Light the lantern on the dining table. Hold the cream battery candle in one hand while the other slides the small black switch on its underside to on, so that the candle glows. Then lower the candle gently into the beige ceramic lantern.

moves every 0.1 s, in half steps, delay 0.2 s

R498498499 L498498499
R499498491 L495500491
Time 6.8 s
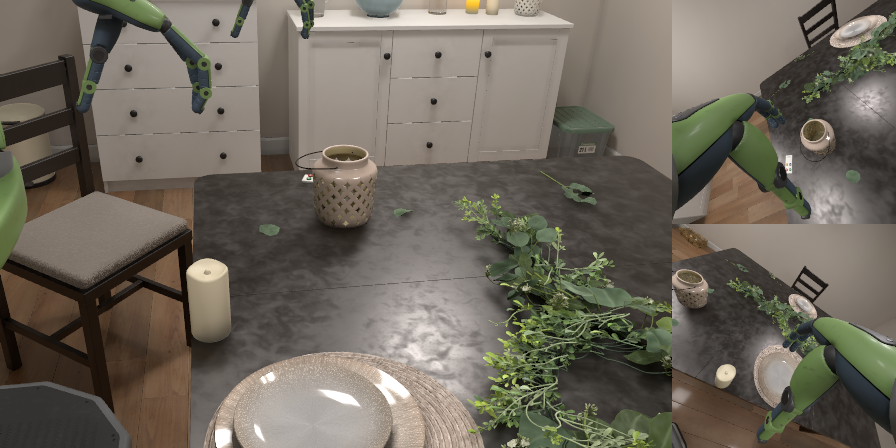C528 R443567452500600500599500517118t515472641i523610644m506610644e326499424 L472573586500600500401500483118t515527641i523390644m506390644e353503599

R502498479 L495506476501502498500
R505498457 L489514452500504496500
R509498435 L484524429500506494500
R512498412 L477532402500508494500
R515498394 L474540379501510492500
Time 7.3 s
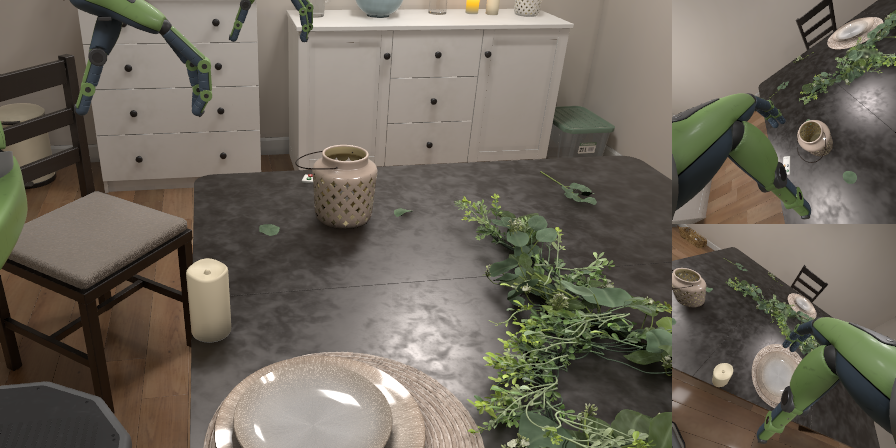C528 R443567447500600500599500517118t515472641i523610644m506610644e326499424 L471575582501600500401501484118t515527641i523390644m506390644e353503598

R518500382 L472546363499510491500
R520500376 L470550356500512489500
R520500376 L469550353500512489500
R517498378 L469550353500512489500
R517498384 L469550353499512491500
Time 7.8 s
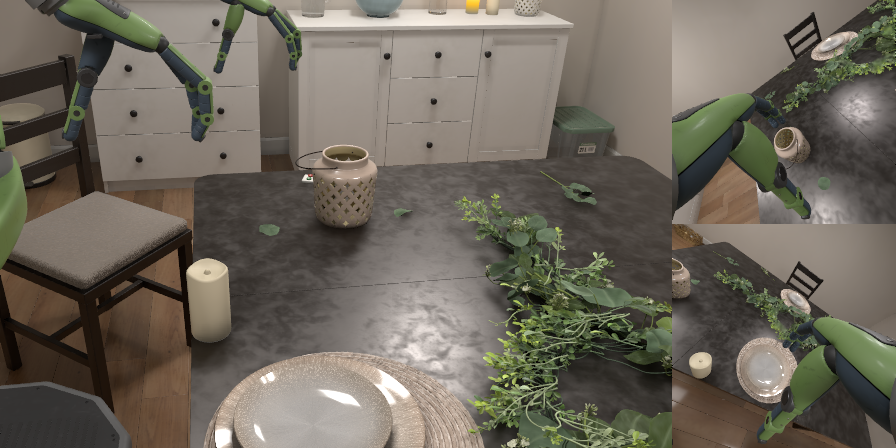C528 R447568425500600500598500517118t515472641i523610644m506610644e328500421 L467584556507600500401507491118t515527641i523390644m506390644e353501592

R514498396 L469550353499512491500
R511498414 L469550353500512489500
R509498437 L468552355498512488500
R504496458 L468550355498512488500
L468552355497512490500
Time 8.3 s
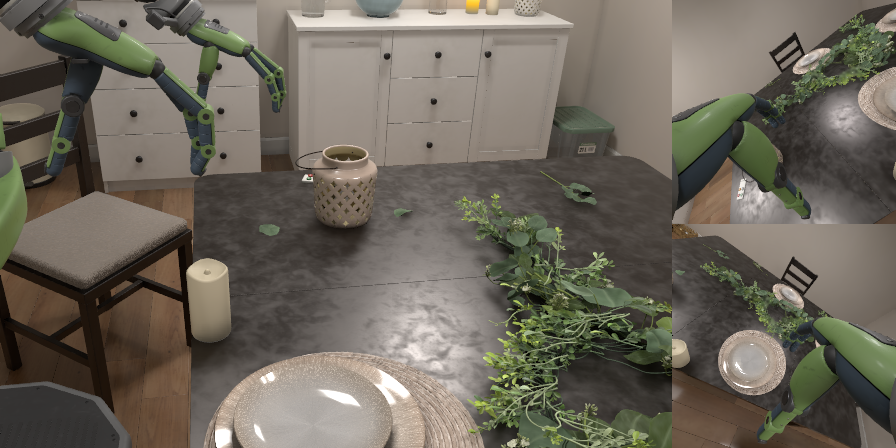C528 R451568402500600500599500517118t515472641i523610644m506610644e335500418 L461595525515599500401515500118t515527641i523390644m506390644e357500579

L468552355500512489500
L470556356500512489500
L471566365500510489500
L473580381499510491500
L479588409499508493500
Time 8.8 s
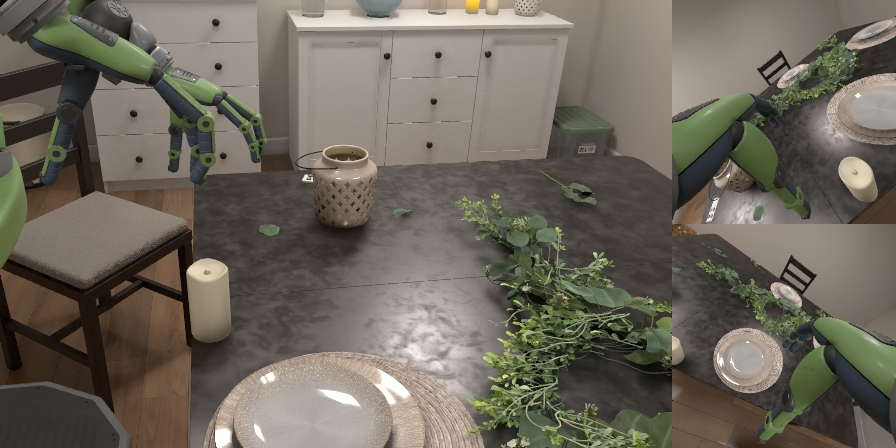C528 R452568398500600500599500517118t515472641i523610644m506610644e337500417 L456606494522598498403522508118t515527641i523390644m506390644e363503559

L486586438
L492572467
L495554487
L497534497
L497518501
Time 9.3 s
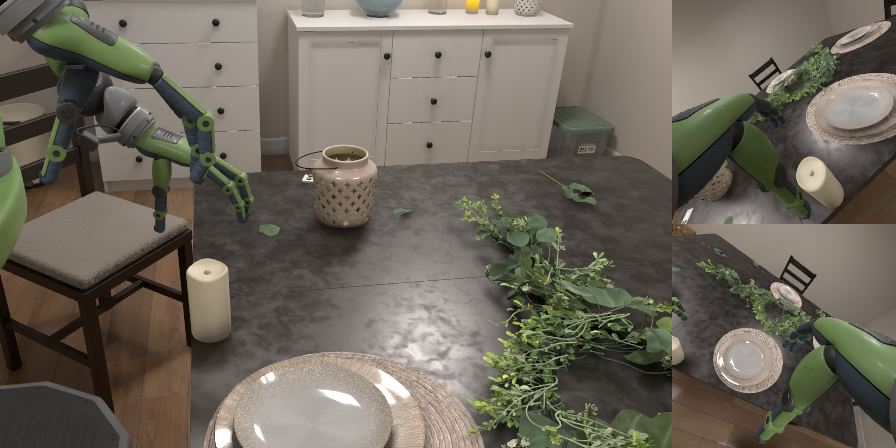C528 R452567398500600500599500517118t515472641i523610644m506610644e337500417 L453623478525597497404525512118t515527641i523390644m506390644e371511542

L497508501
R497498501
L498500504
hold
hold
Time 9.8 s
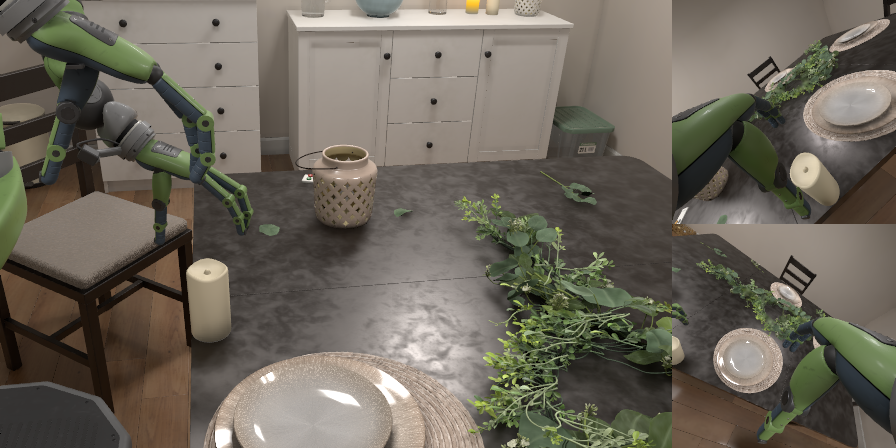C528 R452568398500600500599500517118t515472641i523610644m506610644e337500417 L453627477525597497404525512118t515527641i523390644m506390644e373513539

hold
hold
L497498501
R497496503 L497496503
R494496504
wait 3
L497498501
hold
L497500501t500498501i500503500m500503500
L499512502t500496502i500505500m500505500
L502530501i500505500m500505500
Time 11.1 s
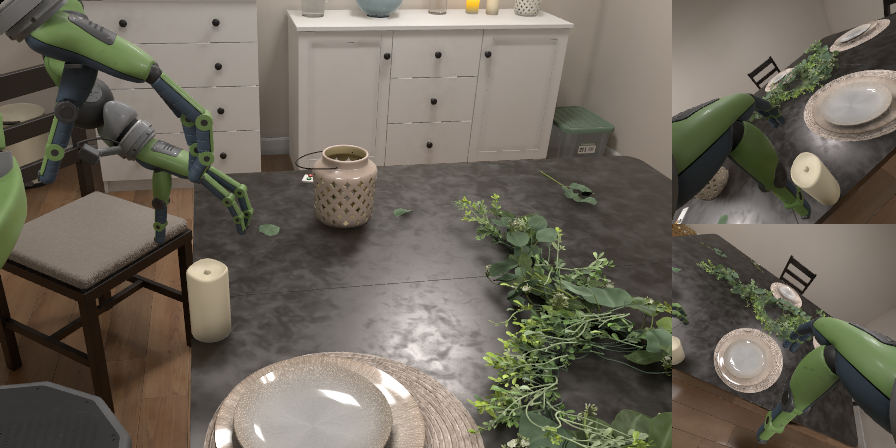C528 R451567398500600500599500517118t515472641i523610644m506610644e336500417 L452627478525597497404525512118t515527641i523390644m506390644e373513540

L504560502t500495501i500505500m500505500
L506582500t500495501i500505500m500505500
L504600502t500494500i500505500m500505500
L502602501499502497500t500493503i500505500m500505500
L499588502t500490502i500505500m500505500
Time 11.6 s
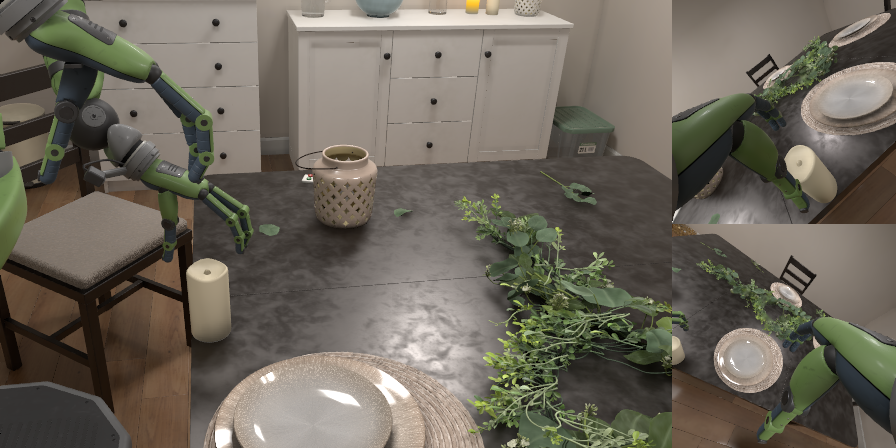C528 R451567398500600500599500517118t515472641i523610644m506610644e336500417 L454637478525597497404525512108t515521643i523398644m506398644e377517537

L497568501t500490500i500505500m500505500e532544474
R497496503 L497548501500500500500t500495497i500505500m500505500
L497532501t499504500i500505500m500505500
L497518501t499504500i500505500m500505500
Lt500500499i500505500m500505500
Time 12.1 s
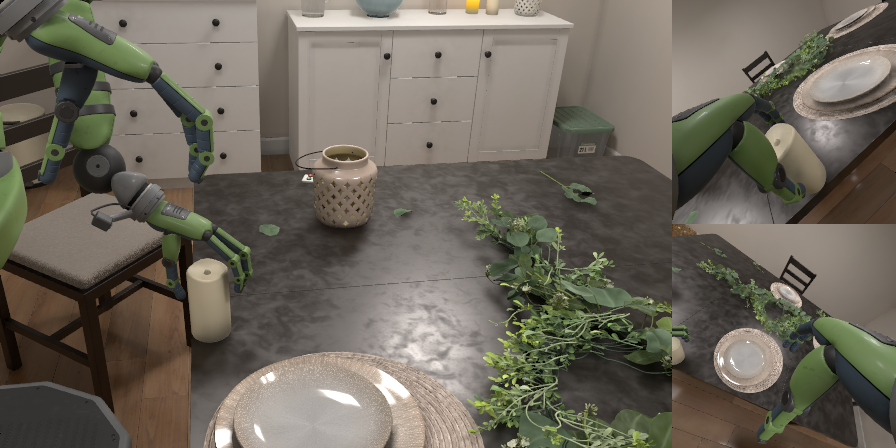C528 R451567399500600500599500517118t515472641i523610644m506610644e336500417 L454653478526597497404526513088t516508644i523405644m506405644e386528531

Lt500495498i500505500m500505500
Lt500494499i500505500m500505500
Lt500501499i500505500m500505500
Li500505500m500505500
Lt500503500i500505500m500505500
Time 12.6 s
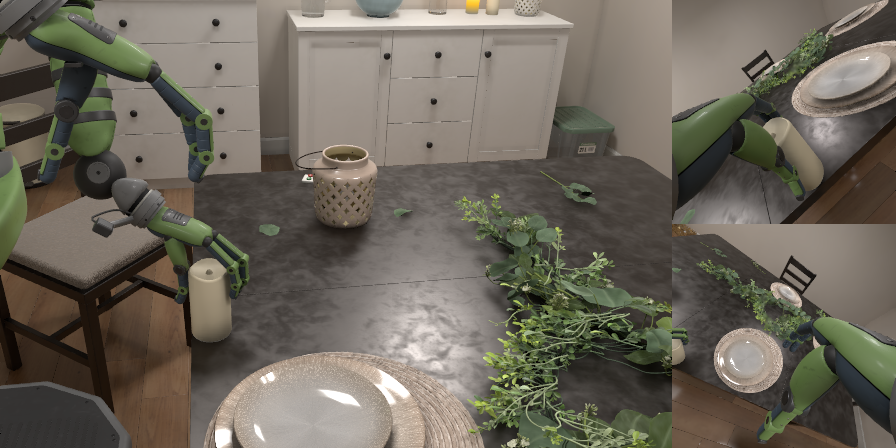C528 R451567399500600500599500517118t515472641i523610644m506610644e336500417 L454655478526597497404526513081t515509643i523414644m506413644e387529530

Ri498500500m499487500 Li500505500m500505500
Ri495500500m498460490 Li500499500m500505500
Ri493500500m499431460 Lt500498501i500501500m501500500
Ri494500500m501440444 Lt500495501i500502500m500499500
Rm502468452
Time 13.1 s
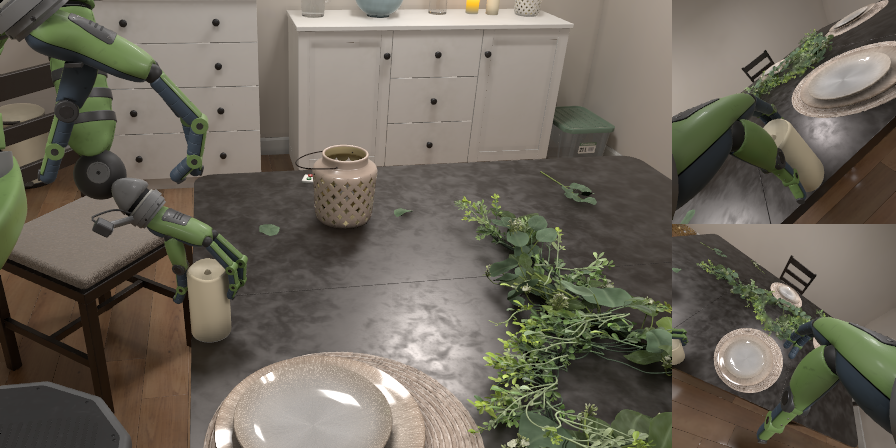C528 R451567399500600500599500517108t515472641i520610644m505581638e336500417 L454655478526597497404526513079t515513643i523418644m506420644e387529530

Lm500501500
Rm501498491 Lt500499500m500502499
hold
Rm500500498 Lt500497501i500505499m500503499
R499498502502500501500t500504501i500496500 L499494502t500484504i499513498m500507499
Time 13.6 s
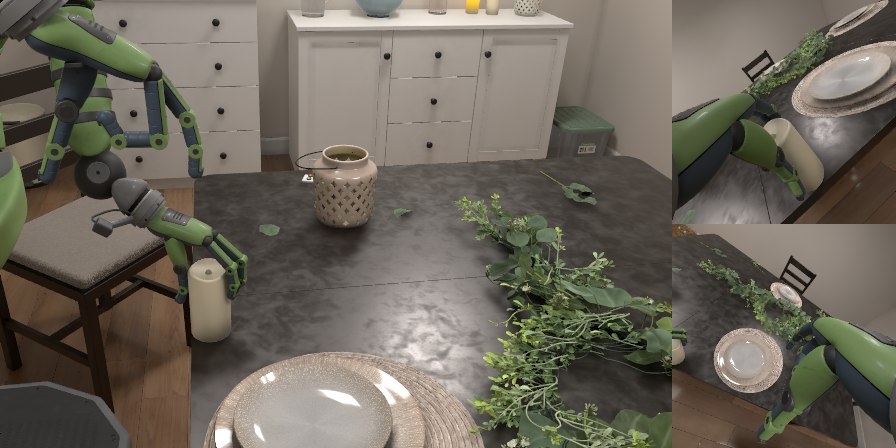C528 R451567399500600500599500517084t515472641i515610644m507533582e336500417 L454655478526597497404526513077t515510643i523418644m506418644e387529530

R500502504506504500500t500509502i500490500 L499480502t501472506i498520496m500511498
R504508506516508504500t500512502i500488500 L500458500497500501500t501470505i498522495m500512497
R507514509526514506500t500510504i500488500 L505430498491498505500i498522495m500512497
R511522511537518509500t500512501i500488500 L513410495481494510500m500513497
R514530514547522511500t500509499i500488500 L529406492469490518500t501475503e484456560
R515536517555526514500t500505498i500488500 L539412488458486524500e495468565
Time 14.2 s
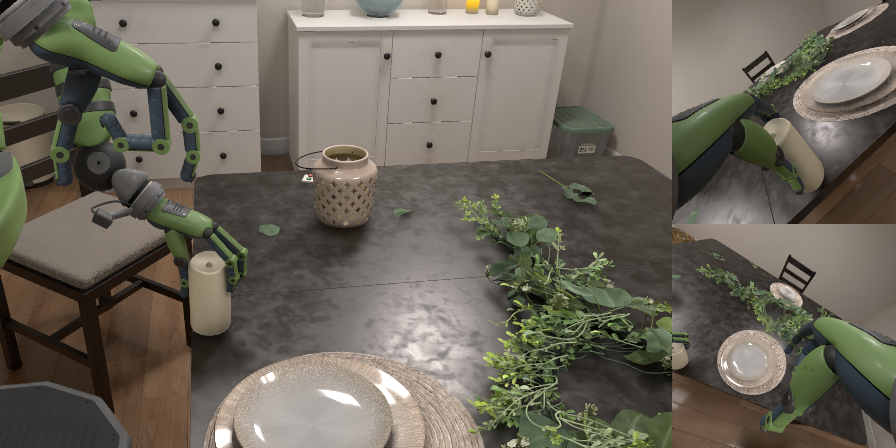C528 R452568400498600507599501513067t515484644i515598644m507533581e339500417 L454650477525597496404525512069t515503646i523419644m506419644e385526533

R517540518560528516500t500503499i500488500 L547420487450484527500e506480565
R518542518563530515500t500507499i500488500 L547424485447484528500e513488564
R518544520563530515500t500509499i500488500 L549428485447484528500e515494558
R515546521563532515500t500508501i500495500 L549430485447484528500e516500550
R513546521563532515500t500510501i500496500 L547430485446484528500e520506547
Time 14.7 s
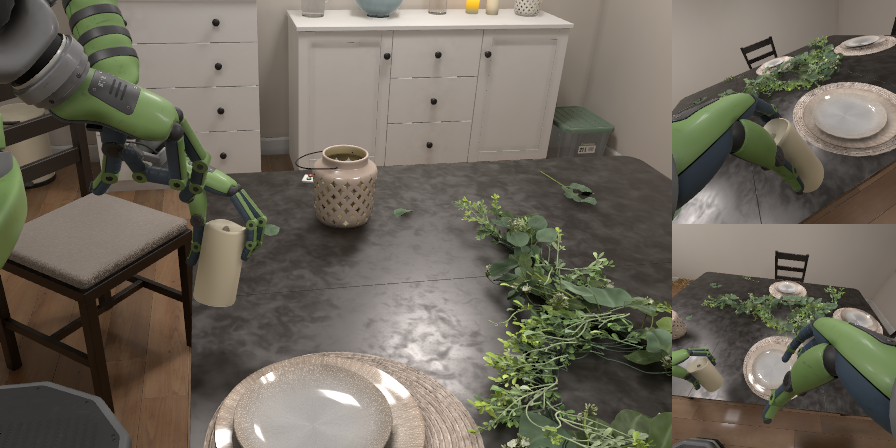C528 R456576405493589545600509497048t515493644i515578644m507533581e350501416 L461633473511595470401511498069t514504646i523419644m506419644e384520546

R515546521563532515500t500512502 L545430484446484528500
R514548523563530515500t499501500i500498500 L545432484446486528500
R514550525562530517500t499502500i500496499m500499498 L548434483445486529500t502476503
R514550525562530517500t499503500i499500500m500499500 L548436483447484530500
R513550527563530515500i500501500 L545434484447484530500
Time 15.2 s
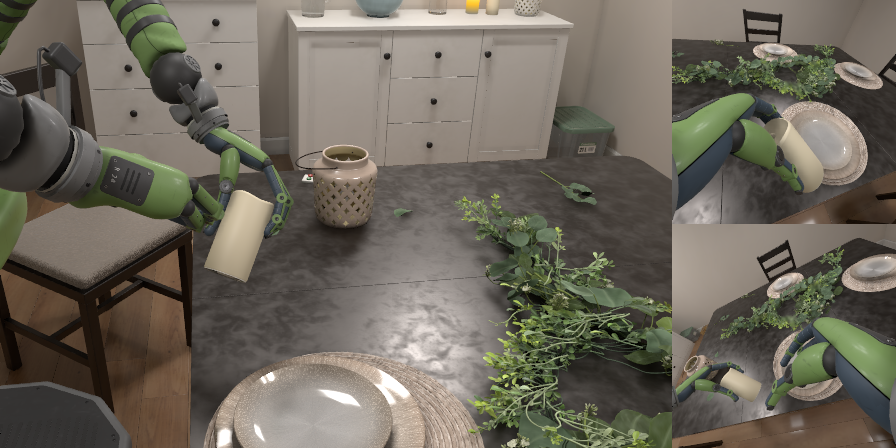C528 R460584411499559581595525482032t516506646i515570644m507534581e363504414 L471618467498578437402487487069t514503646i523419644m506419644e389521558

R510550528563530515500t499505500m500499501 L542434482447484528500
R511550531563530515500t499501500i500499500 L539438484448486526500
R512550535560530516500t499503500i500496499m500499498 L534448486456486523500
R514550545557528514500t499503500i500501500m500499501 L528458490464490520500
R518548561547524513500t499504501i500498500m500499499 L518468492473492513500
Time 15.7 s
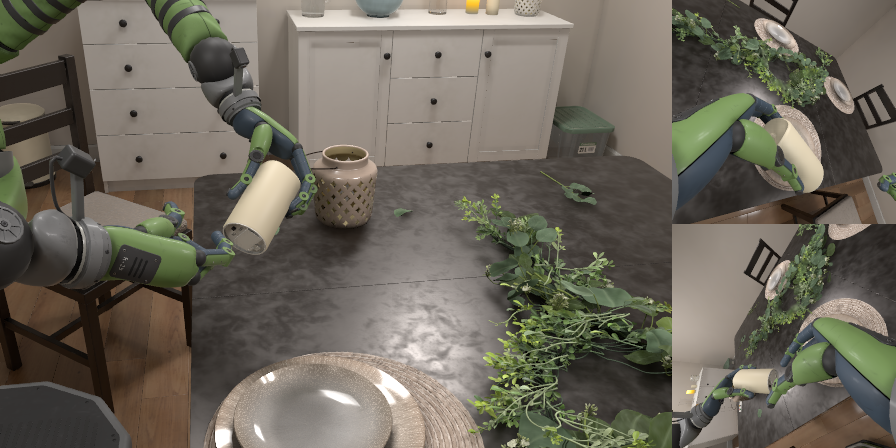C528 R464593417514518597587545479029t516508646i515570644m506535580e376510411 L480603462494548412409461486069t514504646i523419644m506419644e402535577

R520544568533516509500t499502500i500502501m500499501 L510478496481496510500t502477503m500512497
R517530563517510505500 L505486498
R511518548508504501500i500502500 L501492498494498504500
R507508531
R503504519
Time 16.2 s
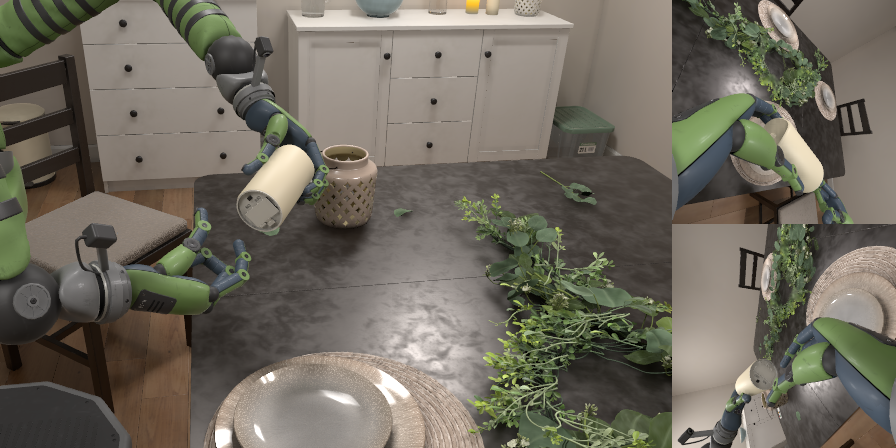C528 R469601429529489595579558482027t516510646i515569644m506535580e386516410 L485596460494530405414450489070t514504646i523419644m506419644e406543582

hold
hold
Lt503478503
hold
hold
